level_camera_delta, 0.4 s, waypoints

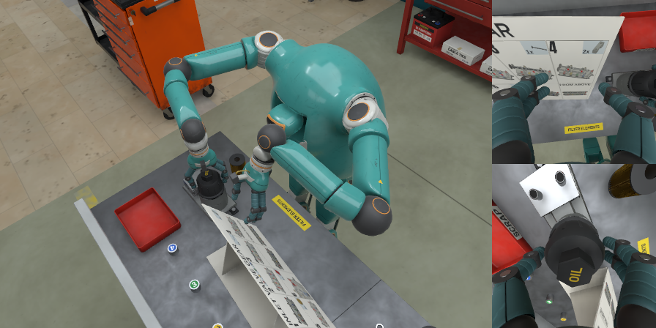R -248 1074 870, 1 100 0, 97 -1 24, 86, tips 0 -52 146, 12 51 147, -12 51 147. L -118 956 672, -41 88 -23, -48 1 88, 75, tips 0 47 145, 12 -46 147, -12 -46 147. Base. Camera 1202, -9 75 65, 99 11 0

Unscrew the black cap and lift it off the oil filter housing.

R500500500500498500473t500514500i500488500m500488500 L500500500t500500500i500500500m500500500 B500500500
